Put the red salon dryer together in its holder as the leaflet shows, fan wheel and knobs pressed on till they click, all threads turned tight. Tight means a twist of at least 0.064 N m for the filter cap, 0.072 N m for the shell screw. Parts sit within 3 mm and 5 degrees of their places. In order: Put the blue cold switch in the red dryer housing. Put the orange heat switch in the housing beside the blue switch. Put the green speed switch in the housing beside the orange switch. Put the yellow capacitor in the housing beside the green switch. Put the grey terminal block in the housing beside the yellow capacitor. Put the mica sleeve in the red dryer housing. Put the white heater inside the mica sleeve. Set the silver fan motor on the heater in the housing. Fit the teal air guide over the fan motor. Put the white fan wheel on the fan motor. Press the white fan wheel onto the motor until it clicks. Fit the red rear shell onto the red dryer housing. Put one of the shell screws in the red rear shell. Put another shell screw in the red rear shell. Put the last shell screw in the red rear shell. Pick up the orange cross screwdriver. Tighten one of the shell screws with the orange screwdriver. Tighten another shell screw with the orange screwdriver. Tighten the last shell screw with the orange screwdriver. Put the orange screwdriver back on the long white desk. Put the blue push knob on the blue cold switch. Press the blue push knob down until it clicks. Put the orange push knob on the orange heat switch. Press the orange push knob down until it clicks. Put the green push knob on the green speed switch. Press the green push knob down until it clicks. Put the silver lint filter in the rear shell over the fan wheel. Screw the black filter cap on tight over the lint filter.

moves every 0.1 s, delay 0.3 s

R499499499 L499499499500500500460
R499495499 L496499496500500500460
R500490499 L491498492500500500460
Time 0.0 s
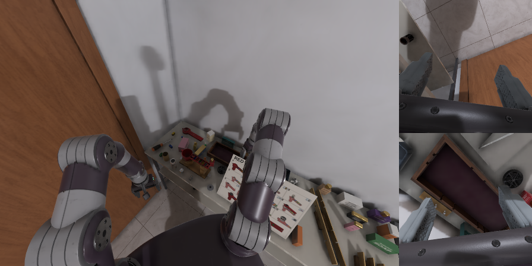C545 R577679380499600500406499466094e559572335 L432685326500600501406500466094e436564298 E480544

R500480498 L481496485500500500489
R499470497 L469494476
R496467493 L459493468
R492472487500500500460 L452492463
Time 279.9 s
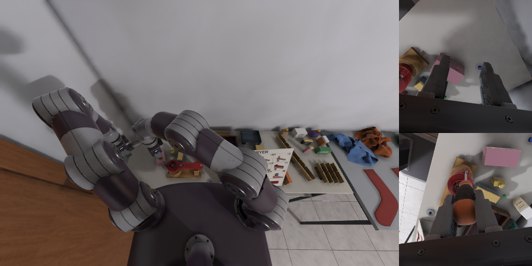C556 R445666327500600499422501562028e493569297 L395680339500600500433501574046e416563311 E500556

R504499499500444499500
R504499500500443500500
R503499500500442500500
R503499501500443499500
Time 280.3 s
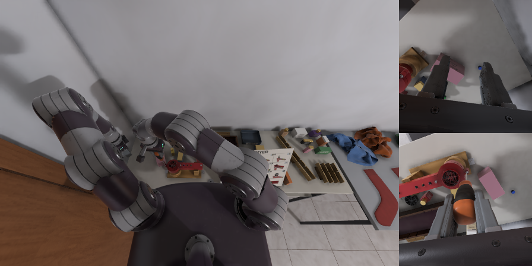C556 R446666327501600500402501481028e494568297 L395680339500600500433501574046e416563311 E500556

R503499501500444499500
R502499502500443500500
R501499502500443500500
R501499502500443500500
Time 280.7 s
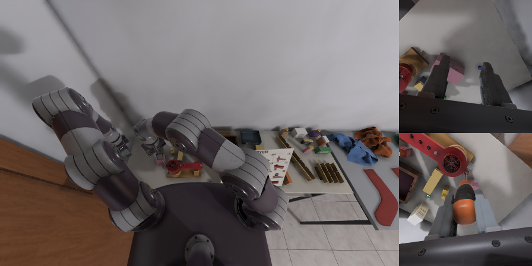C556 R447666327501600500443501418028e494568297 L395680339500600500433501574046e416563311 E500556

R501499501500443500500
R500499501501443500500
R499499501501444500500
R499499501500443500500
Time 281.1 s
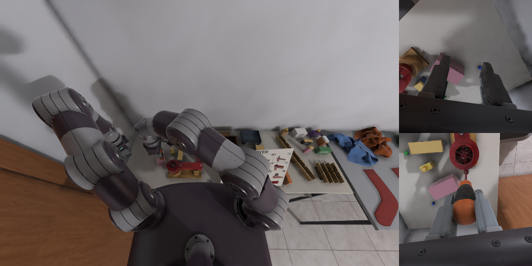C556 R447666329500600500527500404028e494568298 L395680339500600500433501574046e416563311 E500556

R499499500500447500500
R499502500500467500500
R500504499500492500500
R502503499501522500500
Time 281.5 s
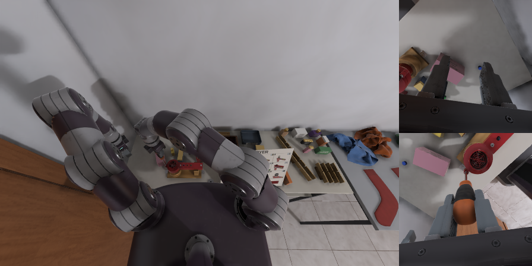C556 R446667329500600500590500457028e494569298 L395680339500600500433501574046e416563311 E500556

R504503498501545501500
R505503497500553501500
R505502497500556500500
R503502497500556499500
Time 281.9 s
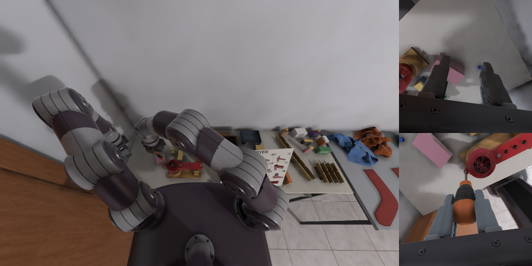C556 R446667330499600501583502444028e494569299 L395680339500600500433501574046e416563311 E500556

R503503497500555499500
R503503496500556500500
R503503496500556500500
R502503496500556499500
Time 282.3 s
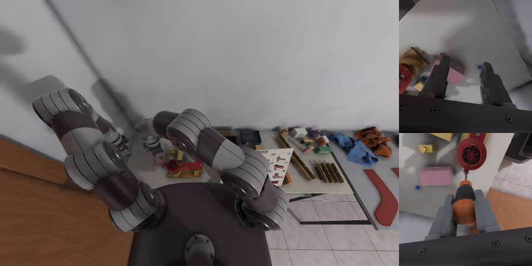C556 R447667329500600501524501403028e494569298 L395680339500600500433501574046e416563311 E500556

R502503496500556499500
R501503497500555500500
R501503497500553500500
R501503497500544500500
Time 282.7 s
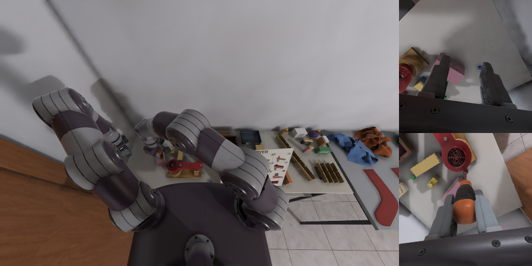C556 R447667328500600500444501417028e494569298 L395680339500600500433501574046e416563311 E500556

R501503497500532500500
R502503498500518499500
hold
hold
